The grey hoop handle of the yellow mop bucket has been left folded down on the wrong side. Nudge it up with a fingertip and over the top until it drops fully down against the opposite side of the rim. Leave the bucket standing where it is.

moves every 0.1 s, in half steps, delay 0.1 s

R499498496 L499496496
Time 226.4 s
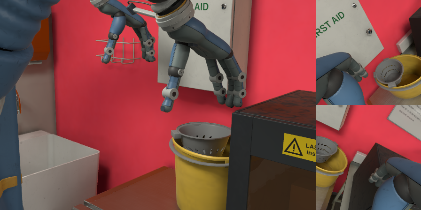C513 R527550491500600500586500551154t526483696i537667699m507668700r478668694e494439370 L475535607500600500414500449154t526517696i537333698m507332700r478331694e336466598

Lt511494502i500495498m500498500
Lt559458501i503476489m500486498r499494498
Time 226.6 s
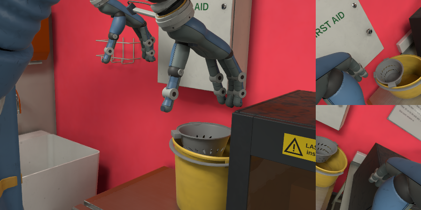C513 R527550491500600500586500551154t526483696i537667699m507668700r478668694e494439370 L475535607500600500414500449154t527517696i537333698m507332700r478331694e336466598

Lt592411479i506455473m500464493r498481493
Lt578373447i509447462m501437473r494454477
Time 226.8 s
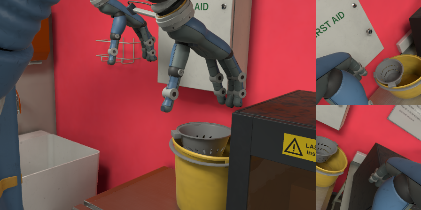C513 R527551491500600500586500551154t526483696i537667699m507668700r478668694e494439370 L475535607500600500414500449146t568493700i539319693m507322699r477327692e336466598

Lt514367427i506465471m501444467r494455474
Lt470406444i504482482m501467475r494465473
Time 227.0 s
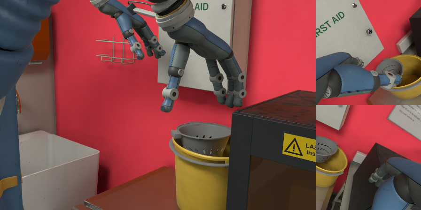C513 R527551491500600500586500551154t526483696i537667699m507668700r478668694e494439370 L475535607500600500414500449099t631405661i544283668m507277682r474295678e336466598

Lt470458476m500488488r497486487
Lt485489496i501500499m500499500r499495495
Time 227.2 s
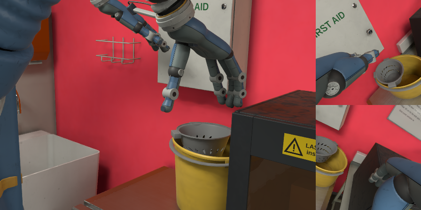C513 R527551491500600500586500551154t526483696i537667699m507668700r478668694e494439370 L475535607500600500414500449051t604343623i546275659m508258666r470275662e336466598

Lt494507511i502513513m500548531r501517514
Lt487518522i504525521m500635526r505590534
